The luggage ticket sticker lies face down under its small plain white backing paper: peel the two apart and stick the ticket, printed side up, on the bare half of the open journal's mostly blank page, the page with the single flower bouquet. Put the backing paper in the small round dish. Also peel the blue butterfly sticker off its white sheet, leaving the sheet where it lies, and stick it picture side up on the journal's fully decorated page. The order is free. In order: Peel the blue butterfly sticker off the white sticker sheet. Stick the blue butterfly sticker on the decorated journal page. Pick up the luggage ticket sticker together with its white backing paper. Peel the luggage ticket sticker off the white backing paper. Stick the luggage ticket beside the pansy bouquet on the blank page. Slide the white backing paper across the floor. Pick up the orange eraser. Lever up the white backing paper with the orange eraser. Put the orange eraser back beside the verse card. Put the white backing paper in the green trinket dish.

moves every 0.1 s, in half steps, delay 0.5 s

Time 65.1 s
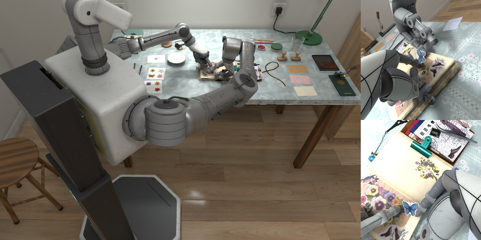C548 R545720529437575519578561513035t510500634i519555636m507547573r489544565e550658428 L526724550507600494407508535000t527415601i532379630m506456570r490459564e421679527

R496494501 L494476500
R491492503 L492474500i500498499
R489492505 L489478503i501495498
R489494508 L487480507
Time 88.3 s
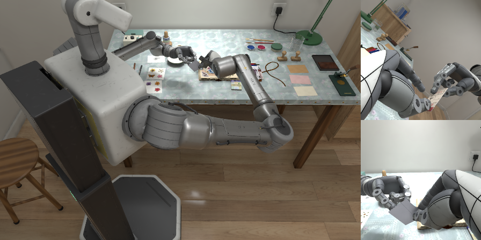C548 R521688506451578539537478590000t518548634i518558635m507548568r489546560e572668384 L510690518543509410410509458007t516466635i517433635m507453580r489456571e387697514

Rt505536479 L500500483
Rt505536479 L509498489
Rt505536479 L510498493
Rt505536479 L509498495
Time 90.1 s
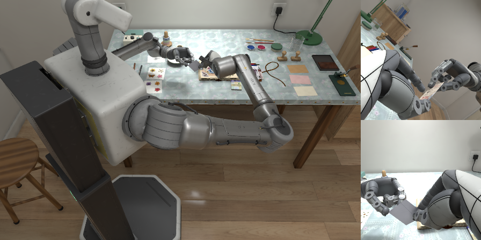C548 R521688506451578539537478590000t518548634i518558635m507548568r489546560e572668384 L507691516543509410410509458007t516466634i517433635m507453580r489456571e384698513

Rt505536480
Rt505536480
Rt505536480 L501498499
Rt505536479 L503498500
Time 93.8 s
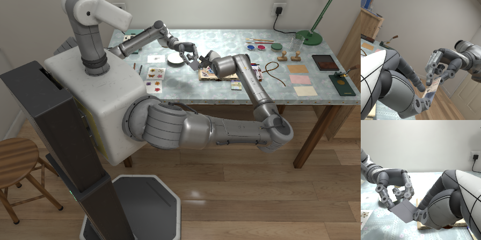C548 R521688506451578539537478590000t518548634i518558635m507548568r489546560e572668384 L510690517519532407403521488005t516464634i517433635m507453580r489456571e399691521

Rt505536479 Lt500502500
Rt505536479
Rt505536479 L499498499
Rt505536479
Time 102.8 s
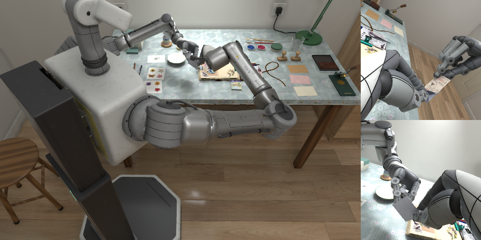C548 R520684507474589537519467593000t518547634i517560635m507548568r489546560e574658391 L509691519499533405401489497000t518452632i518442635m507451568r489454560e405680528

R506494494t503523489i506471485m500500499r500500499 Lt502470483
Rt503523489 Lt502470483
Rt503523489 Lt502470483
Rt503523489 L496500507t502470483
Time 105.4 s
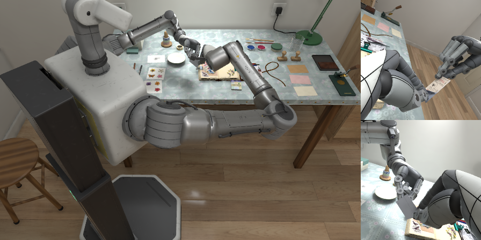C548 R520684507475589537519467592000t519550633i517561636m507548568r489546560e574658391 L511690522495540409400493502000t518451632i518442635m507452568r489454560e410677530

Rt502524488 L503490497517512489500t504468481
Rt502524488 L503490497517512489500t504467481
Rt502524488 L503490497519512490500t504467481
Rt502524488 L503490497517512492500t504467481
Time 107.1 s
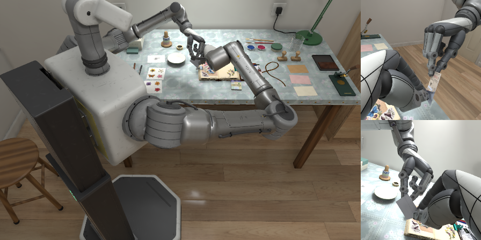C548 R521684507475589537519467592000t518550633i517560636m507548568r489546560e574658391 L513687521486573433404508528000t518451632i518442635m507452568r489454560e417671532

Rt502524488 L504490499511508495500t504467480
Rt502524488 L501492499506504497500t503467481
Rt502524488 Lt503467481
Rt502524488 L500496500t503467480
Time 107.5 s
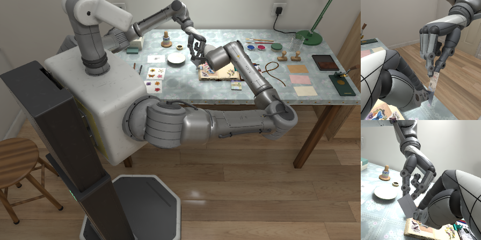C548 R521684507475589537519467592000t518550633i517561636m507548568r489546560e574658390 L514686522486580442407510536000t518452632i518442635m507452568r489454560e419670532

Rt502523489i505472487 Lt503467480
R499500496t501511496i503486495 Lt503467480
R499500493t500499500i500499500 Lt503467481
R500502489i500501500 Lt503467481
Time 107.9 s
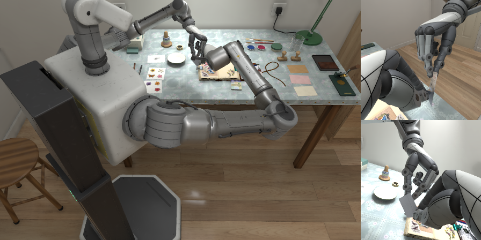C548 R521684507475589538519467592000t518549633i517561636m507548568r489546560e574658390 L515685522486584448409510541000t518452632i518442635m507452568r489454560e420667533

R503504486 Lt503467481
R507508482t500499500i500500499 Lt503468481
R512512478t500497500i500500499 Lt503468481
R517512475497500500500t499491500i500502499m500500501r500499501 L496498501496498499500t503468481
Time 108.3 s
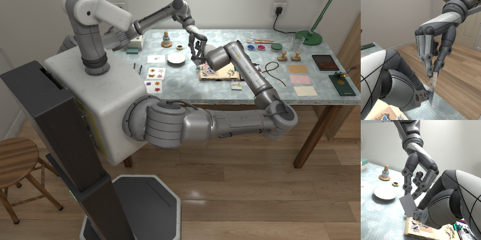C548 R521684507475589538519467592000t518549634i518561636m507548568r489546560e574658390 L515685522486584448409511541000t518451632i518442635m507452568r489454560e420667533

R522510474496498501500t497481501i500505498m500499505r500498505 L494500506492494497500t503468481
R522506479497498508500t496473502i500505498r500497507 L491502508486490494500t503469482i509540475
R522502485502500520500t495469504i500505499m500499508r500498508 L490502510483488491500t504470481i509541475
R521500491507502527500t494466505i499502500m499500505r500499506 L490502513479488490500t503472482
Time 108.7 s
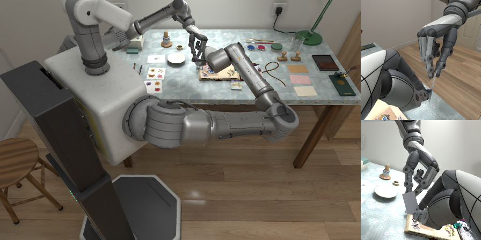C548 R522685505475589538519467592000t519550633i517566636m507548568r489546560e574658388 L515685522487584448409511541000t518451632i518441635m507452568r489454560e420667533

R514496497509504530500t499494502i500498501m499501504r500500504 L494500503475488488500t503475485i508537479
R511496503508506531500t501507501i500496501m500500502 L494504500475486488500t501481490i506533484r500499500
R508496503508506531500t502511500m500500502 L494504500473484487500t500488494i504525489m500499499r500499499
R507496504508506531500m500500502 L494504500473484487500t500492497i504521492
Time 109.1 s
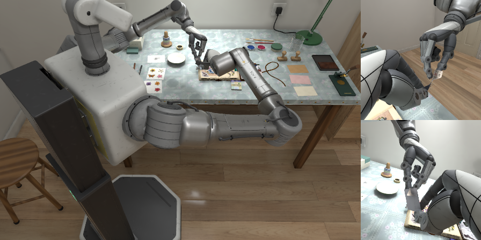C548 R525687502471589536519469593002t517541631i517572634m507547572r489544566e576658384 L515685521492580441408517535000t519448631i517439636m507452568r489454560e418670532

R507494504505508531500m500500502 L496504499473484487500t501487494i504524489
R506496506505510531500m500500502 L496504499473484487500t502482491i502528486r500500501
R503496506505512531500 L496504499473484487500t502484492i500523489
R501500504506514530500 L496504499475486488500t502485493i503520491m500501500
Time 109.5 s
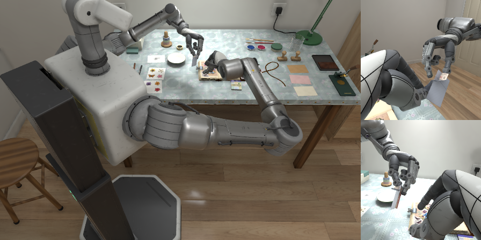C548 R527686502454578541529469591016t515527635i516571636m507547577r489543571e576662378 L514685522505570428407530522000t519448631i517439636m507452568r489453560e413676530

R500500503508516531500 L496504496476488490500t503481490i504523489
R500502503508516528500 L497504497479490490500t502486494i503517493
R499502501507514524500 L497502497483490491500t502486494
R499500501504510516500 L497500497489492494500t502486494
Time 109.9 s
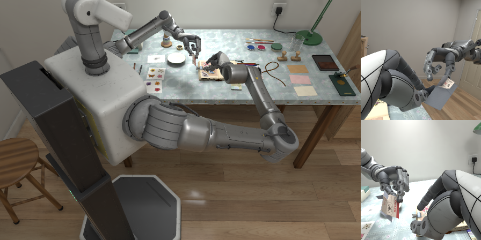C548 R528685503440565547540473588011t515531634i517570636m507547580r489543571e574668375 L514686522520554418409541505000t519450632i518441636m507451567r489453560e408685525

Lt502486494
hold
hold
R496500496501502507500t500501500i500497500 L499500499494494500500
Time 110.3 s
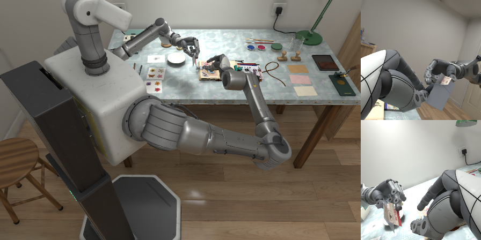C548 R529685505434550556554480582011t515531634i517570636m507547580r489543571e570676373 L514686522530538413413548490000t519451632i517441636m507451567r489453560e405692520

R493500496503506514500t500502500i500497499 L497500497490488501500
R490502493502508520500t501510498i502489497m500500498r500500499 L494500497487482501500t503484493i504519492m500500501
R489500494504510521500t500502500i500499500m500500501r500500501 L494498494486478500500t503486494i503517494
R490502493502510523500t500504499i500496499m499500500r500501500 L494502494483474500500t503484493i502519492
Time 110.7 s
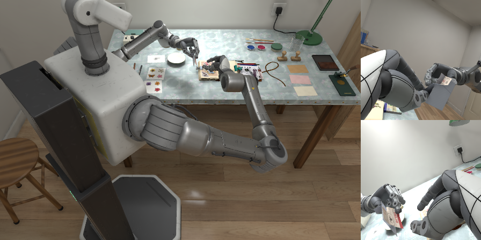C548 R529685505433546559558481580011t515531634i517570636m507547580r489543571e568680373 L514686522533535412414549486000t519451632i517441636m507451567r489453560e403695518

R492500491501510524500t500509497i501491497m500500497r500501497 L494504494482474498500i497520491
R493498493498510524500t499498501i499502501m500500501r500500501 L494502494480472500500t504481490i500524488e460522472
R493496496495510524500m500500501r500499501 L496502493480472500500t504482491e457518472
R493494496494510523500 L494502494480472500500t505482491i495523488
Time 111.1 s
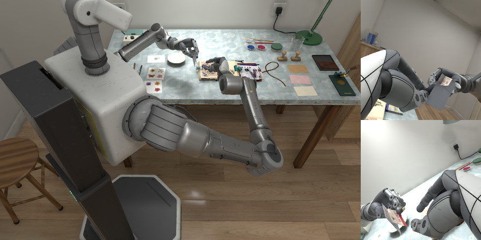C548 R527685505431538562563487577002t516537633i518563634m507547579r489543571e565684371 L514686522541529414415547475000t519450632i523441636m507451567r489453560e400697515

R492496494493512521500 L494502494480472500500t506478488i501528486
R492496494494514520500 L496502493483474500500t506478489i503526488m500500499
R490496493494516520500 L496500493486476500500t506477488i504527487
R490494493494516517500 L499500493486478500500t507474485i506530484
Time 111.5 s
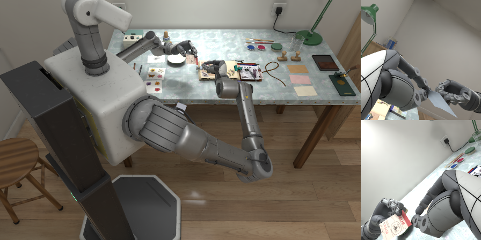C548 R526685504431526567569498572000t517539633i517561634m507547579r489544570e559693369 L514687521557518420422542454000t519449631i524442636m507451568r489453560e391703509

R493494493496514513500 L497500494487482498500t507478488i505527487
R497496494498508507500 L497498494t506479489i505526488r500500499
R500498497 Lt506483492i504522490
Lt506488494i503517493
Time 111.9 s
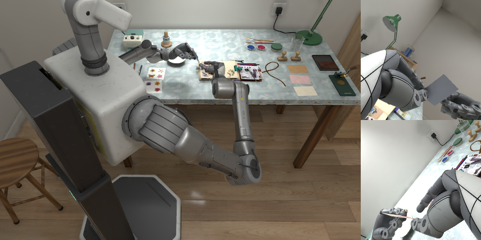C548 R525684503433519572574513566005t516535635i517566636m507547580r489543571e552701370 L514687521571508430433535435000t519449631i518440636m507451567r489453560e382705504

Lt506488495
Lt506488495i502518493 E500502
Lt506488495r500500501 E500519
Lt506487494m500500501 E500548
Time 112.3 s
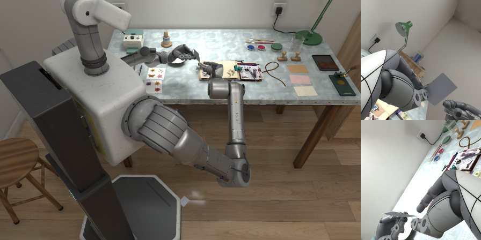C548 R524683503438516577578521559005t516535635i517566636m507547580r489543571e544707371 L513687521578503438440531426000t519449631i517440636m507451567r489453560e377703505

Lt506487494 E500579
Lt506487494 E500598
Lt506487494 E500594
Lt506487494 E500569
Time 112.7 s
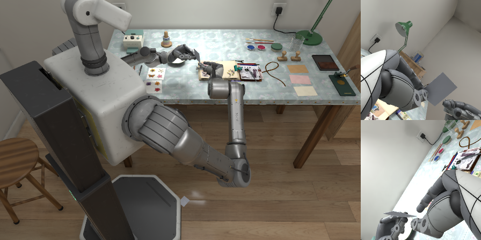C548 R524683503438516577578521559005t516535635i517566636m507547580r489543571e544707371 L513687521578503438440531426000t519449631i517440636m507451567r489453559e377703505

Lt503488493i503517493
hold
Lt502489494i503516494
Lt502489494i503515494
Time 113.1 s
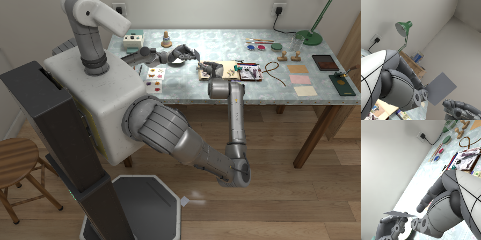C548 R524683503438516577578520559005t516535635i517566636m507547580r489543571e544707371 L513687521578503438440531426000t519449631i517440636m507451568r489453560e377703504

hold
Lt502490494i502514494
hold
Lt502491494i502513495 E500488
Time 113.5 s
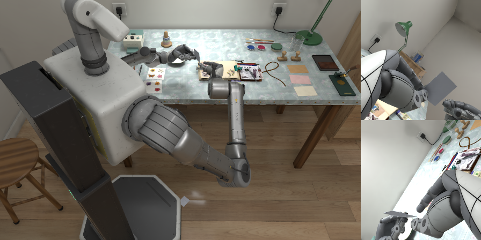C548 R524683503438516577578520559005t516535635i517566636m507547580r489543571e544707371 L513687521578503437440531426000t519449631i517440636m507451568r489453560e377703504

Li503512496 E500462
Lt502492495 E500433
Lt502492495 E500414
E500417
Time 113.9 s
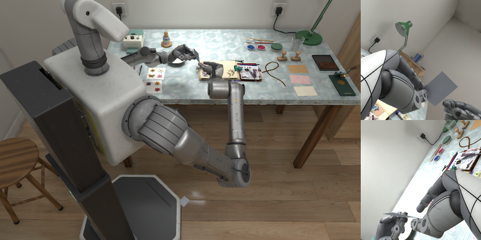C548 R524683503438516577578520559005t516535635i517566636m507547580r489543571e544707371 L513687521578503437440531426000t519449630i518440635m507451568r489453560e377703504

Lt502493495 E500441
hold
Li501510496
hold
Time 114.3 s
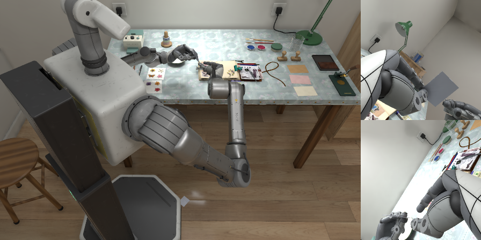C548 R524683503438516577578520559005t516535635i517566636m507547580r489543571e544707371 L513687521578503437440531426000t519450629i519440636m507451568r489453560e377703504

Lt502493496
hold
hold
R512496489499500493500 L497496514508500503500t502494496
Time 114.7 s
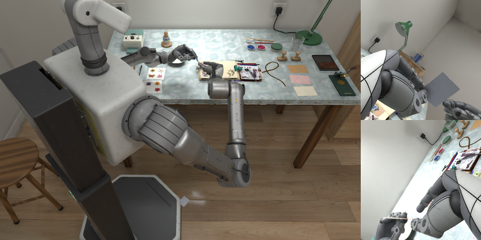C548 R524683503438516577578520559005t516535635i517566636m507547580r489543571e544707371 L513687521578503437440531426000t519451628i520442635m507451568r489453560e377703504

R524496479496498487500 L494496531520498506500t501497499i500506498
R534498475496496479500 L496494548532498508500t500499501i499505499
R541500480495496472500 L505496554539498509500t500500502i499504499
R547504497492494463500e548454495 L524502557544498511500t500500502i500503499
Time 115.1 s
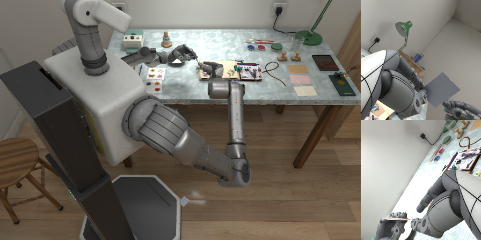C548 R524683503438516577578520559005t516535635i517566636m507547580r489543571e544707371 L513687521578503437440531426000t519451627i520442635m507451568r489453560e377703504

R546510514489494460500e548450512 L541506555546498511500t500498502i500504499
R546514528490494457500e546446525 L555510555549498511500t500496501i500505498
R547516532491494453500e543444531 L560512554551496512500t501495500i500506498
R545516535490492452500e536446535 L563512551552496514500t501494499i501507498
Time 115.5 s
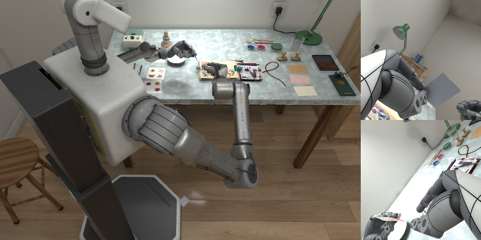C548 R529683499439525575579513560005t516535635i517566636m507547580r489543571e549703367 L513687528578516440439540431000t519452628i519442635m507451568r489453560e377701507

R545516535490494452500e532450539 L564514547552496514500t501493498i501508497
R542518538488494453500e526452542 L567516541551496512500
R540522539488494453500 L569522534549496511500
R536524543490494455500 L570522530549496511500t501494498
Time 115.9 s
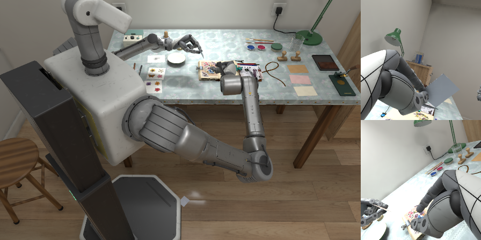C548 R539687503446546570577494563005t516535635i517566636m507547580r489543571e559693368 L522690541577541450436555447000t518452631i518441636m507451568r489453560e387697515

R534526545491494456500 L570524527549496511500t504494499i501509497
R533528546491494456500 L570524527548496512500t504495499
R532528547491494456500 L569524525546496511500t504495499
R530530549491494456500 L562520521541496508500t504495498
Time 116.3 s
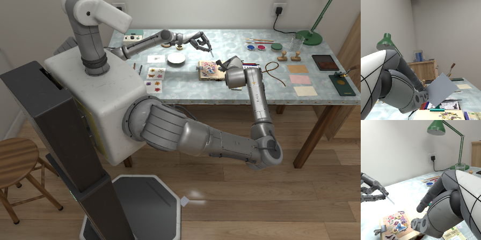C548 R549692511462567564568474568005t516535635i517566636m507547580r489543571e566683376 L536695551573562470431565467000t518452631i517440636m507451568r489453560e401690521

R530528546491496459500 L548518515534496506500t504495498
R523524539492496463500 L527510508521498505500t504495498
R518518530495496472500 Lt504495499
R508510517498498483500 Lt503497499i501508497
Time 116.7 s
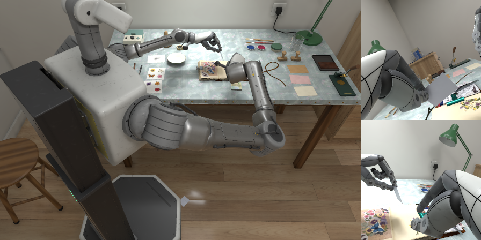C548 R558699520483580557554459574005t516535635i517566636m507547580r489543571e568675385 L550701559567574494426566489000t518451632i517440636m507451568r489453560e416686523

L499498496t502500500i501505498r500501501
Lt501501501i501505499m500501502r500502502
Lt501501501m500501503r500502503
Lt501500500m500501504r500501503
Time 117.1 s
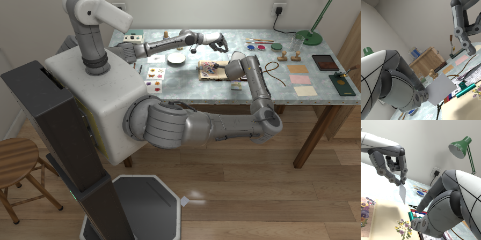C548 R565705530504585552538451578005t516535635i517566636m507547580r489543571e567670396 L558704563564576510423564501000t518451632i517440636m507451568r489453560e427683523

R499498499 Lt501499500
Lt501499499m500500502
L496498496
hold
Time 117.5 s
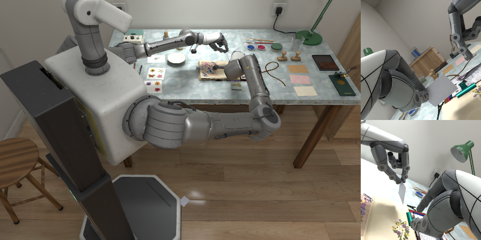C548 R566706531508585551535450579005t516535635i517566636m507547580r489543571e566670398 L558704563564576510423564501000t518452633i518440636m507452569r489454562e427683523

hold
hold
Ri500502500
Rt501508499i499514501m500499505r500500501
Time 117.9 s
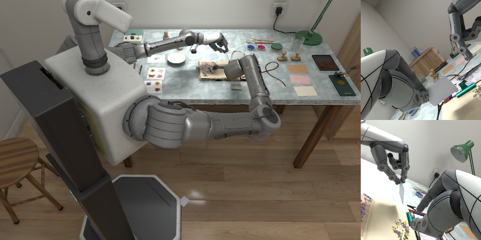C548 R566706531508585551536450579005t516535635i517566636m507547580r489543571e566670398 L558704563564576510423564501000t518454633i518441636m507453573r489455564e427683523

Rt505529494i499544498m499510532r500499517
Rt511554480i503567485m497555555r497527551
Rt512559470i509567474m497604534r493583551
Rt510544471i510543475m499602501r493606520
Rt505521483i509522482r495588482
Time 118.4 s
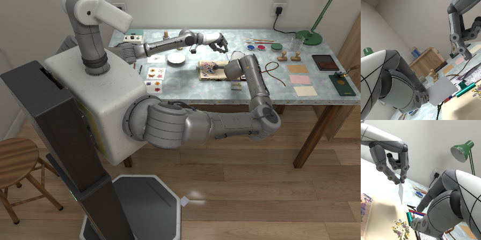C548 R566706531508585551536450579006t516535635i517567636m507547580r489543571e566670398 L558704563564576510423564501000t518454633i518441636m507452573r489455564e427684523

Rt501504497i505505495r499531484
Rt499495504i499489510m501500500r500506494
Rt497486503i491456528m499462518r500479513
Rt496470495i490424528m500408505r504427513
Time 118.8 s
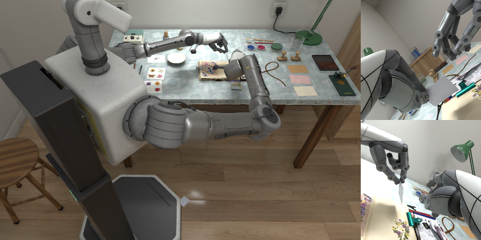C548 R566706531508585551536450579024t527591614i522640619m504622636r484593631e566670398 L558704563564576510423564501000t518454633i518441636m507452573r489455564e427684523

Rt494456484i494417514m502399468r507399478
Rt495459481i499441500m503431449r507419451
Ri502468496r504466449
Rt500492490m501496487r501495475
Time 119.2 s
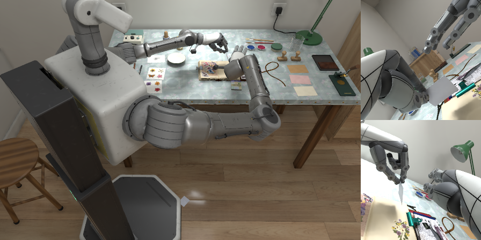C548 R566706531508585551536450579034t529600606i526644615m504657619r482648612e566670398 L558704563564576510423564501000t518454633i518441636m507452573r489455564e427684523

Rt500497497i501496499r500500491
R499498499t500498499m500500496 L500498497
R497500506 L501506496500500497500
R496504513 L501516496502502493500
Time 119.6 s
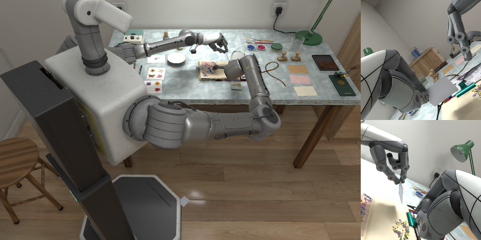C548 R566706531508585551536450579000t523553592i518559636m506549591r489544587e566670398 L558704563564576510423564501000t518454633i518441636m507452573r489455564e427684523

R494510523 L503526497503502492500
R492510527 L504526499503502489500
R494510528 L504526496502502490500
R494510528 L501522496502502493500
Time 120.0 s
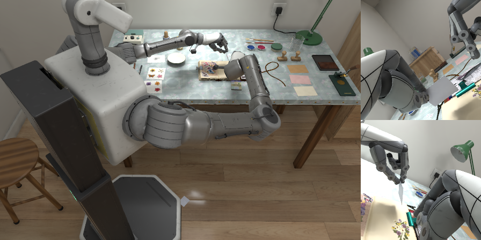C548 R566706531508585551536450579000t523548587i519552635m507547583r489543572e566670398 L558704563564576510424565501000t518454633i518441636m507452573r489455564e427684523

R494512528 L499516496e513506490
R494512528 L496512496
R494512528 L490508498
R494510528 L487508496t501498500i500503499
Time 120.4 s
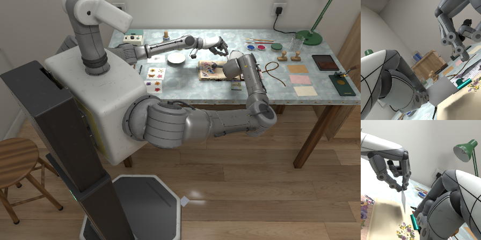C548 R565708536507586551536450579000t522548587i519552635m506547581r489543572e564670403 L560710563570571510428570503000t518454633i518441636m507452573r489455564e428684522

R492510524 L486510497t501498500
R494508520 L489512497t501498500r500500501
R497506517 L492510497t501498500
R498506516 L493508496
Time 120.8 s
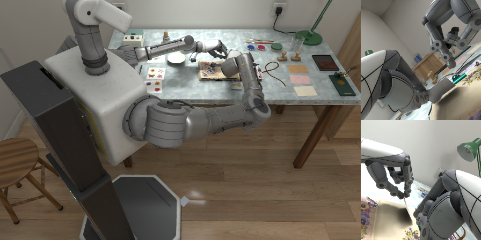C548 R564711543507586551536450579000t522548587i519552635m506547581r489543572e560669409 L559714563571570510430571504000t518454633i518441636m507452573r489455564e429686520

R496506513 L494508497
R496504510 L496508496
hold
L499500496
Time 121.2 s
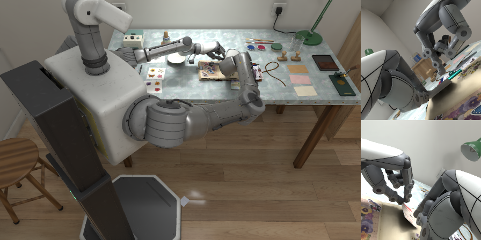C548 R563714548508586551536450579000t522548587i519552635m506547581r489543572e556669415 L557717563571570510430571504000t518454633i517441636m507452573r489455565e427688519

hold
hold
hold
hold
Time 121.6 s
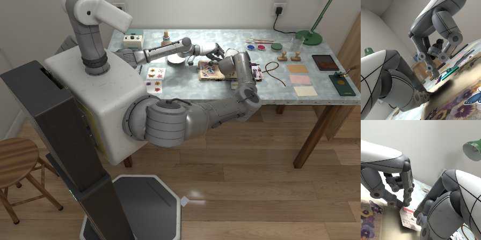C548 R562715551508586551535450579000t522548587i519552635m506547581r489543572e554668419 L556719562571570510430571504000t518454634i517441636m507452573r489455565e427689518

hold
L500494497
hold
hold
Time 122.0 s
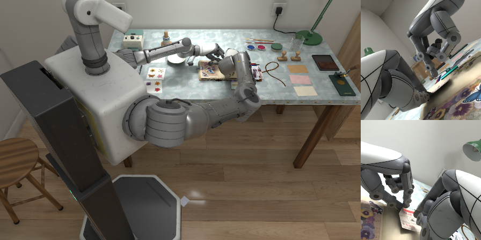C548 R562715551508585551536450579000t522548587i519552635m506547581r489543572e553668420 L556719562571570510430571504000t518454634i517441636m507452573r489455565e427690518

L499496496
hold
R497500497
R496506501
R497512506 L499498496
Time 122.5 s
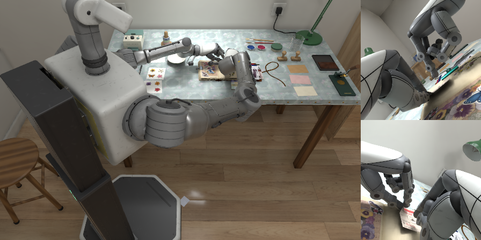C548 R562715551508585551536450579000t522548587i519552635m506547581r489543572e553668420 L557719563571570510430571504000t518454634i517441636m507452573r489455565e427690518

R497514508
R497512508
R496512504 L500498497
R499512499
